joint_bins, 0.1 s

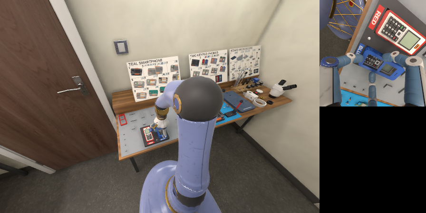R joints 3 10 -1 128 1 43 -5, 392 -14 35, -2 2 -100, 100 2 -2, 50, tips 0 -32 138, 30 15 138, -30 15 138. Torso joints 382. Base. Camera 18 124 648, 68 -23 -69, -32 -95 0

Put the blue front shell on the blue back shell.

128 129 128 129 128 126 128 63 128 128 128 128 128 128 128 128 128 128 128 128 128
